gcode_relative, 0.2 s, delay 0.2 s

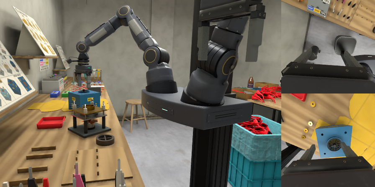R 366 -527 163, 0 0 -100, 31 -95 0, 88. L 299 438 344, 0 0 -100, 0 -100 0, 110. Base. Camera 654 744 337, -46 -87 -17, -88 47 2

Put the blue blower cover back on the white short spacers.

T1 G91 G1 X-0.7 Y-2.8 Z0.6
